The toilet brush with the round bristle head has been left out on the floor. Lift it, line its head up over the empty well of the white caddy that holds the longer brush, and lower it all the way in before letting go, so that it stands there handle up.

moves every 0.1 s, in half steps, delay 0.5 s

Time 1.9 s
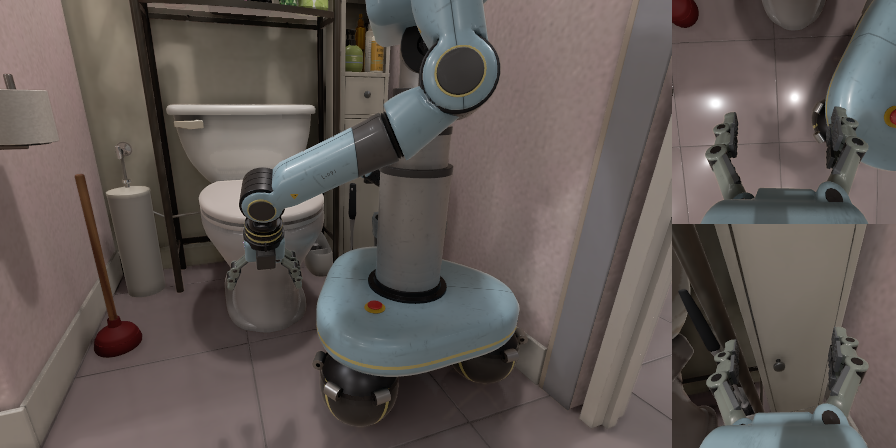C519 R527556595483507598599503516104e575484524 L466581405487590542597502525104e541488373

hold
R500494500 L500494500
R498482501e500484500 L497480500e500484500
R497464500e500468500 L497464500e500466500
R497450500e504456499 L497450500e503456500
R500448500e512454499 L500448500500500500500e506456498
R500452500e507458500 L500452500e504458499
R502456499e504460499 L501456502e503460500
R502460499e502460499 L501460502e501460502
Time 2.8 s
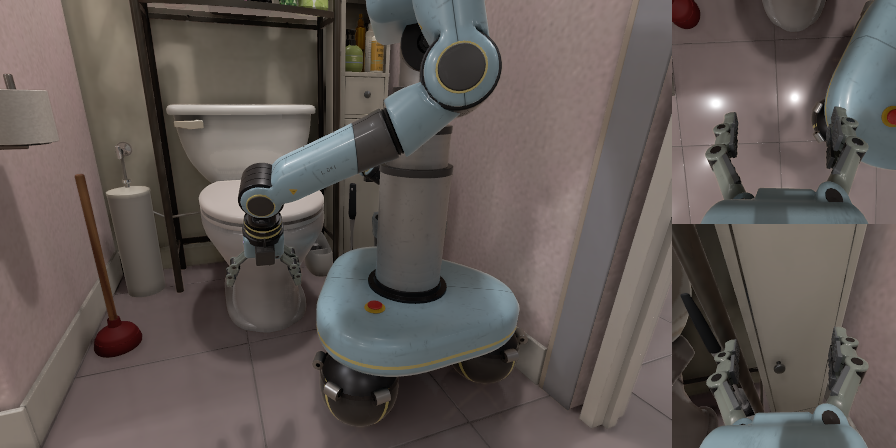C519 R527554595483507598599503516104e575483524 L465577405487590542597503525104e542487373

R503462500e497462500 L502464499e498460501
R503472500e489466498 L503476498e495462504
hold
L503498500
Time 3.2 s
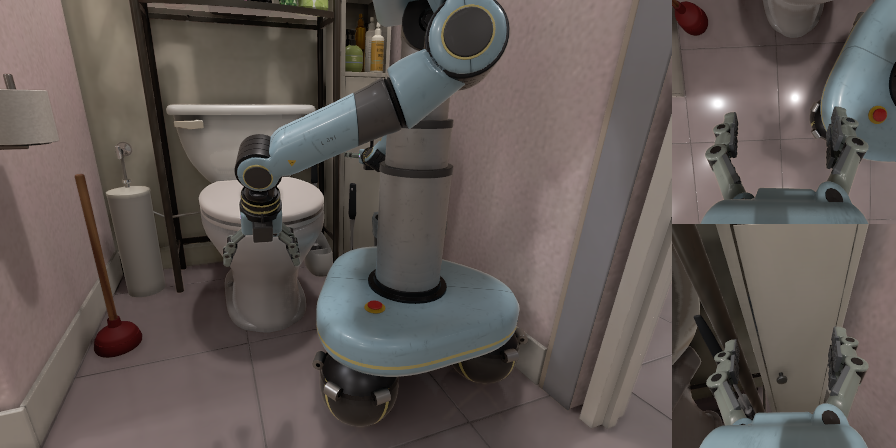C519 R527543595483508598599503516104e577473524 L465567405486590542597503525104e542478373

hold
R500498500
hold
R499500498500500503476
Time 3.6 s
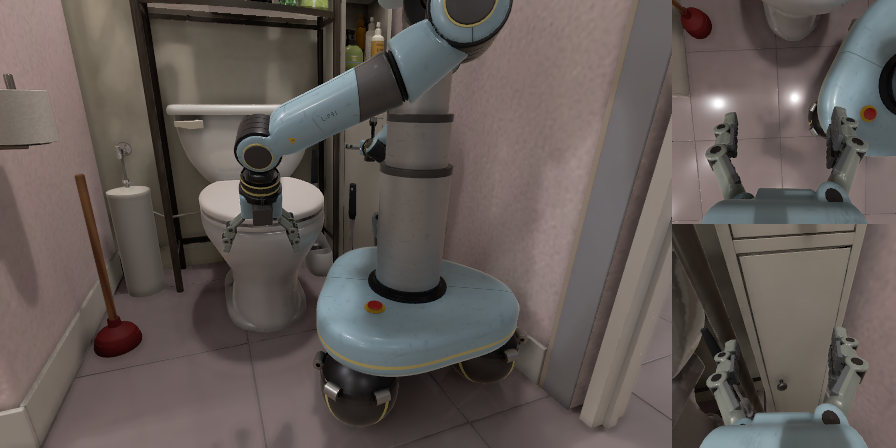C519 R527536595483507598599503517104e576465524 L466561405486590542597503525104e542468373

R490502493494502512500
R478506486486504525500
R466510477476508542500
R459512470470510554500
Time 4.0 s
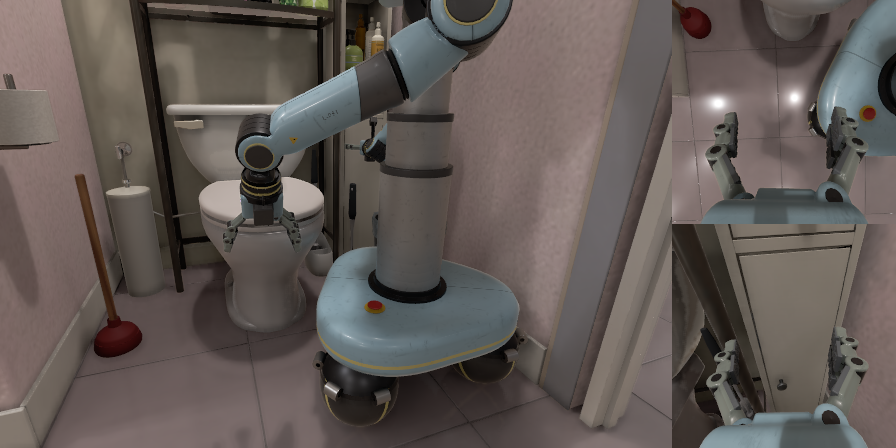C519 R527537595483508598599503516104e576465524 L466561405487590542597503525104e542469373

R458512469467514561500
R459514468464518563500
R461512469464520563500
R465512471464524560500
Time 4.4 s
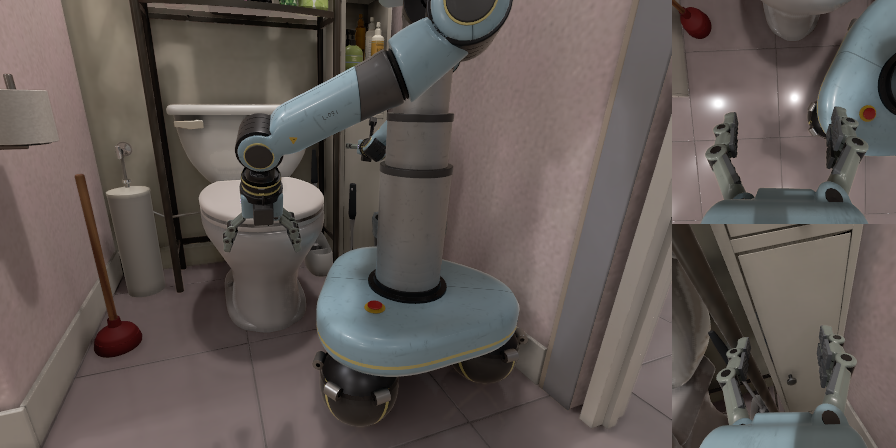C519 R524538593484512598598517514080e576465523 L466561405487590542597503525104e542469373

R467512472466526559500
R469512471468530558500
R471512469467534556500
R471512469468536555500
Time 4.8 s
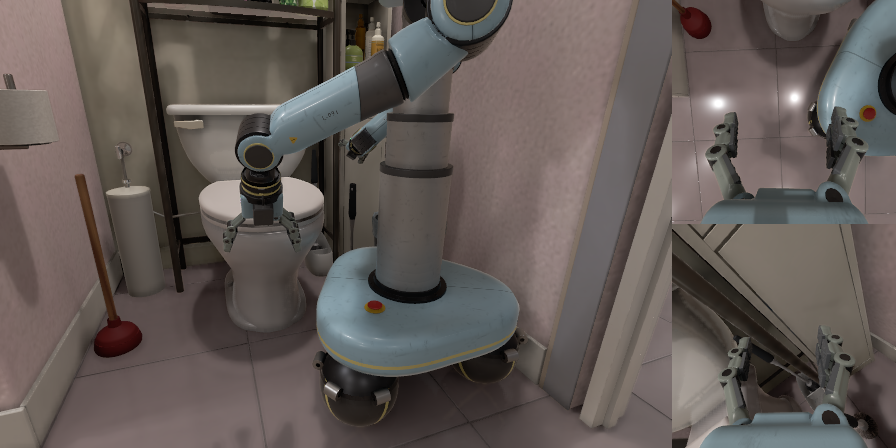C519 R515541586486530594580559493080e576466520 L466561405487590542597503525104e542469373

R472512468470538554500
R474512467469540552500
R477514465467544551500
R481516464468546548500
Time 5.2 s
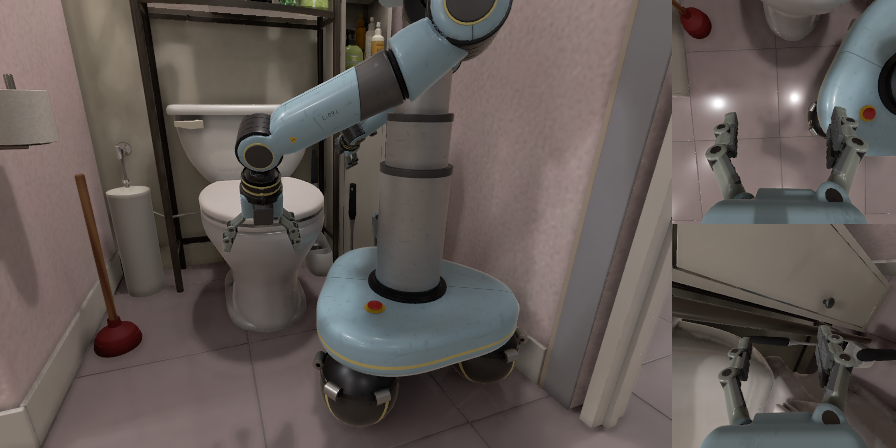C519 R508544579489549586538582458080e575466518 L466561405487590542597503525104e542469373

R486520463471548545500
R493522463472552543500
R501524464470554541500
R510528466472554540500
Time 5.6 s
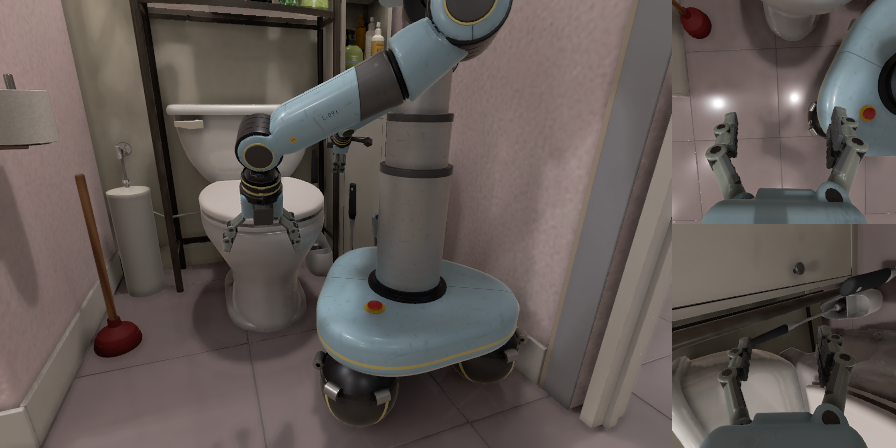C519 R503546573491563578496578437080e573467517 L466561405487590542597503525104e542469373

R521530470472556537500
R528532475473560534500
R533532481473562532500
R538534485474562529500
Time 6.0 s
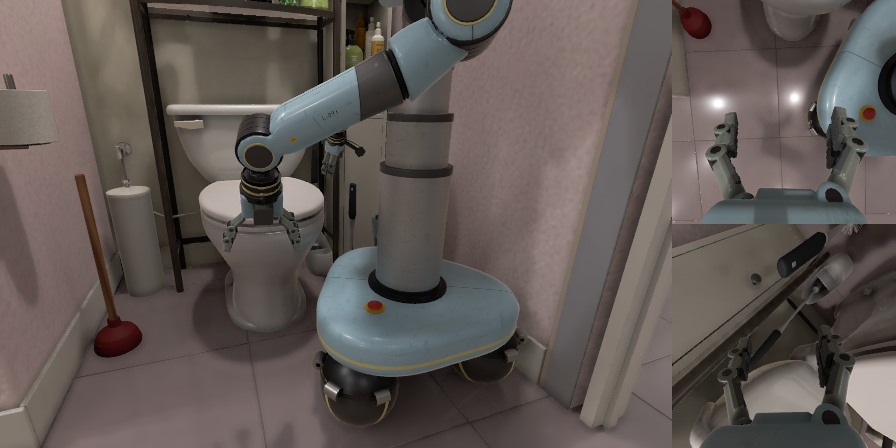C519 R500550565495576565449554433080e571468516 L466561405487590542597503525104e542469373

R542534487474562526500
R542534490476560522500
R533526494482546516500
R525518497489530508500
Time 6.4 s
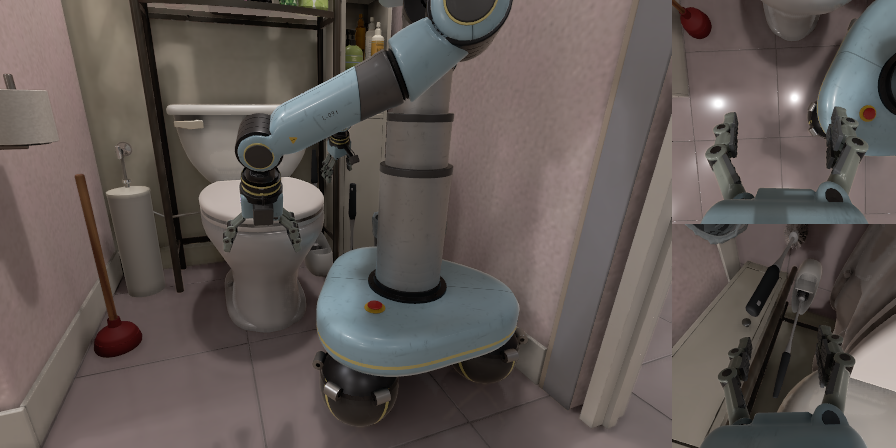C519 R505557559498586550413524456080e573467518 L466561405487590542597503525104e542469373

R513508498494516505500
R507502500
R503500500
hold
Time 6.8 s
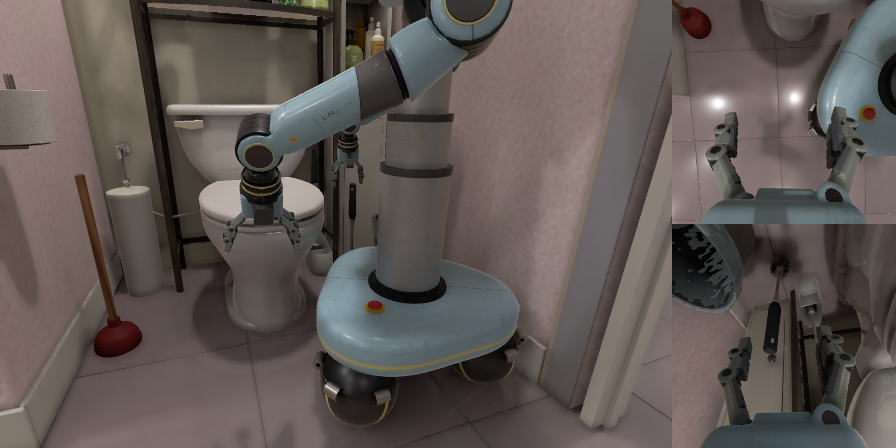C519 R513564556501594535400503496080e576465523 L466561405487590542597503525104e542469373

hold
R500514507502500499500
R503528518503500500500
R505546531506500501500
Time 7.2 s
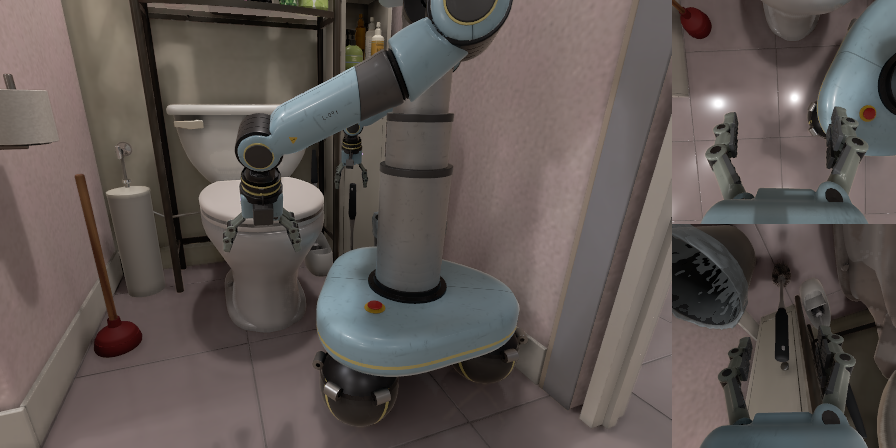C519 R516566556502595531400500506080e577464525 L466561405487590542597503525104e542469373

R509556543509500499486
R508554546509500499500
R506542545507500500472
R504528536
R503518528
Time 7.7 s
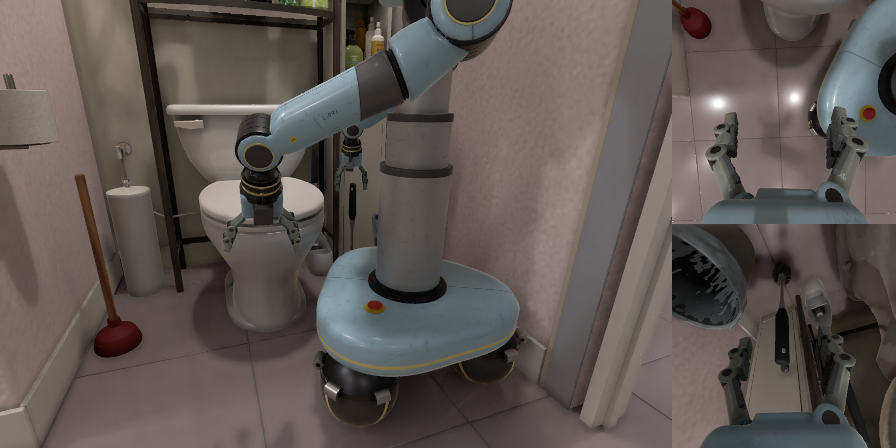C519 R516570558502595532400500506080e573466526 L466561405487590542597503525104e542469373

R501508514
R499502506
hold
R500500500500500500460
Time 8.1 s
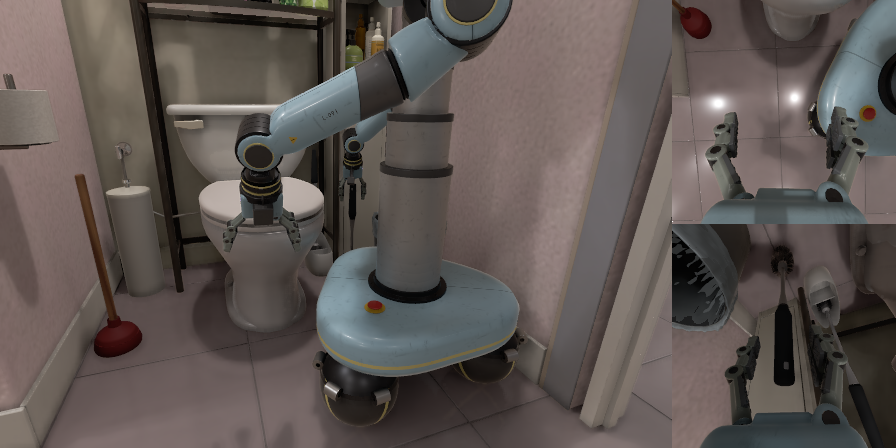C519 R517580567502593537400500507055e566467528 L466560405487590542597503525104e542469373

R500500500500500500460
R500498500500500500460
R502498499500500500460
hold
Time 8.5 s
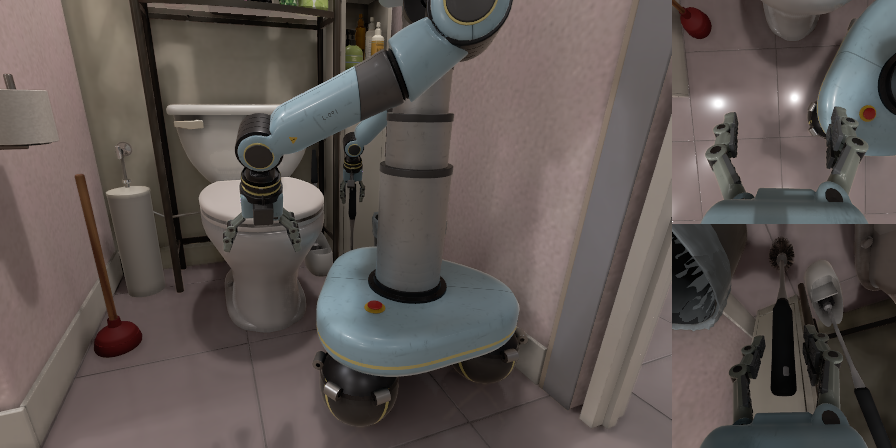C519 R518583571502593537400500507050e562468530 L466561405487590542597503525104e542469373

hold
hold
hold
R497486500500498500500
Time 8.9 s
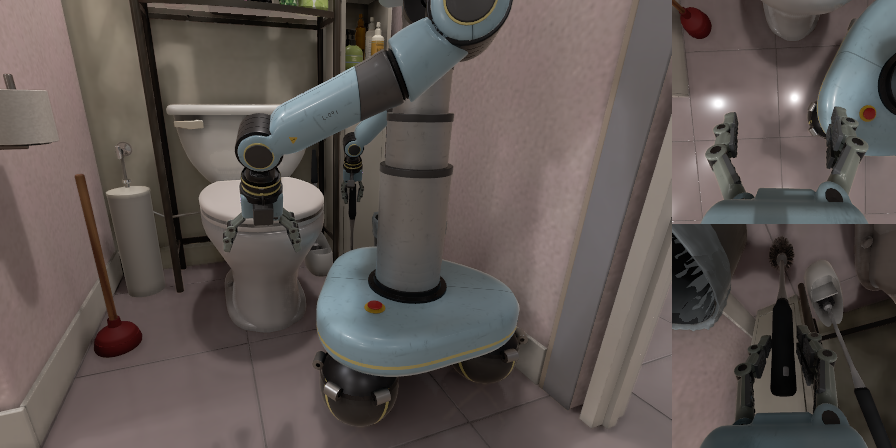C519 R518583571502593537400500507029e562468530 L466561405487590542597503525104e542469373

R494472499500496500500
R486454498500494500500
R476440495500490500500
R459428495501486502500
R447424494501484502500
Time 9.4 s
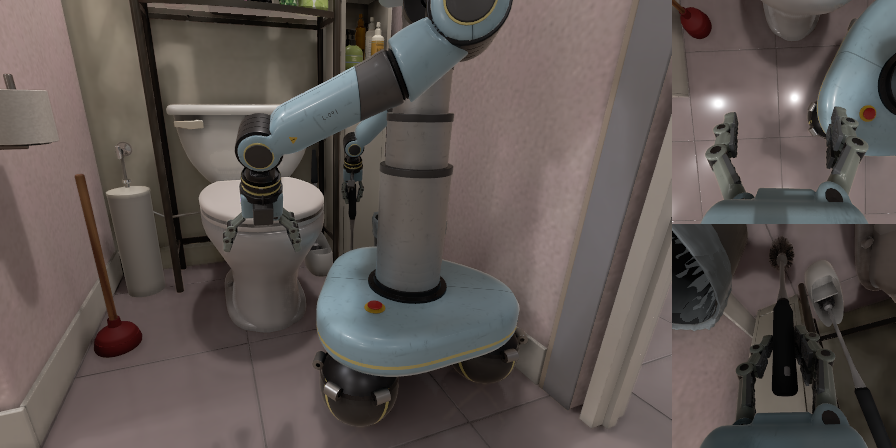C519 R518583570502593537400500507028e562468530 L466561405487590542597503525104e542469373

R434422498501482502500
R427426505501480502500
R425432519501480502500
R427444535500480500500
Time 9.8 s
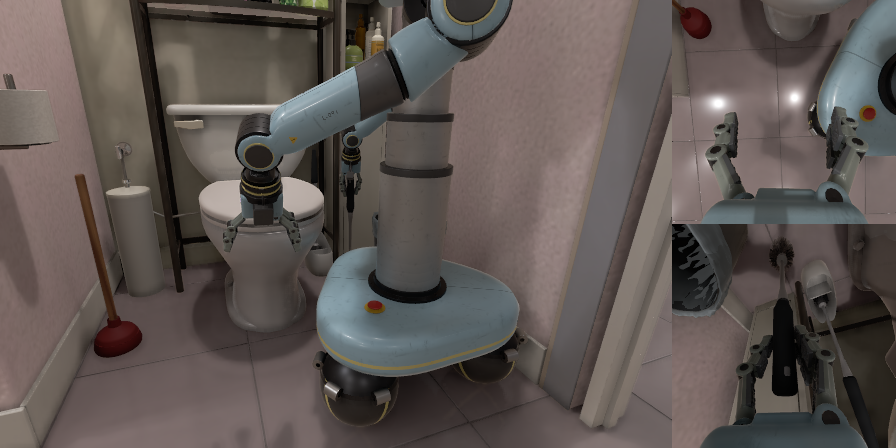C519 R515574570501593537400501502028e569466531 L466561405487590542597503525104e542469373

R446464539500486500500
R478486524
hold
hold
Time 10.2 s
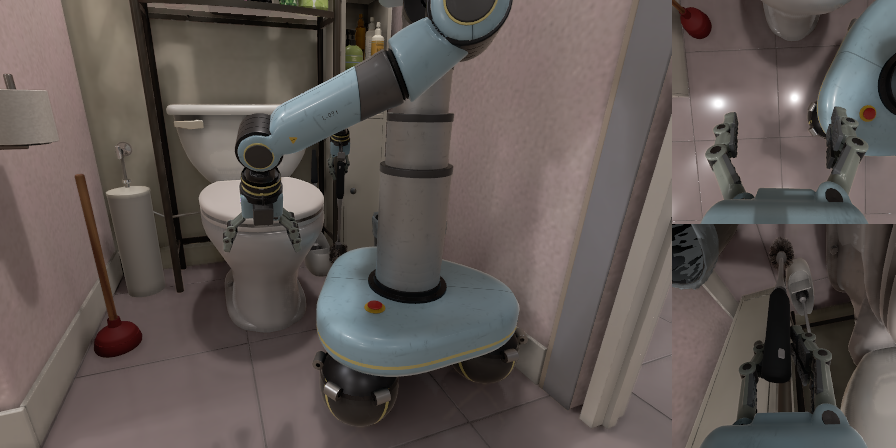C519 R502558569496593537401500489001e571464534 L466561405486590542597503525104e542469373

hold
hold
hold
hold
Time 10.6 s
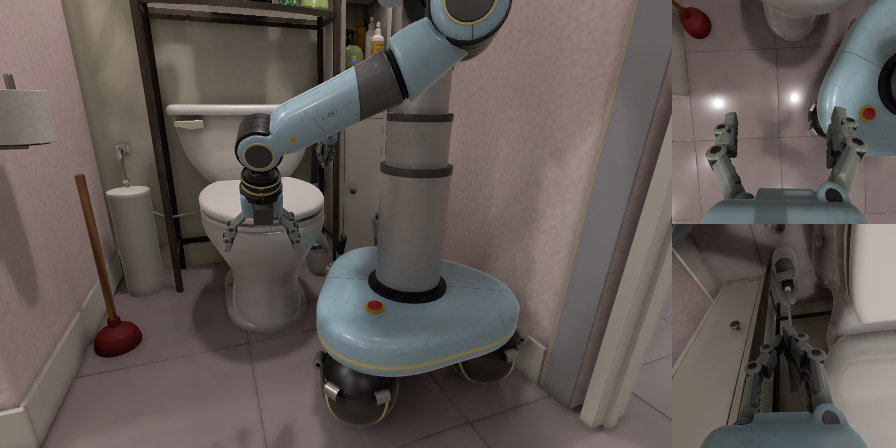C519 R491550576492593536402500479000e566463540 L466561405487590542597503525104e542469373

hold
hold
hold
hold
